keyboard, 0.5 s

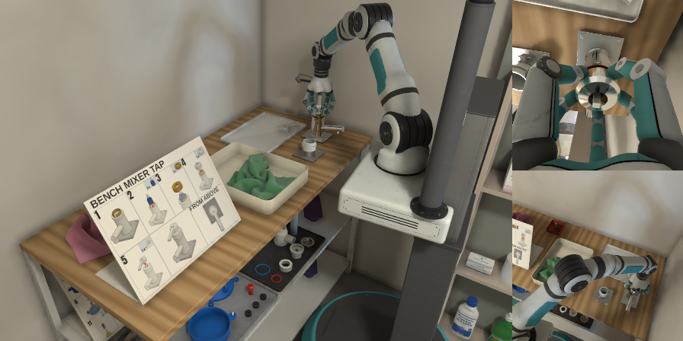R 259 743 1682, 0 100 0, 99 0 16, 52, tips 0 -33 145, 31 -10 145, 20 28 145, -21 28 145, -32 -10 145. Base. Camera 871, 0 53 85, 100 1 0

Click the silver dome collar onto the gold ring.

> a1 f15 s1 x15
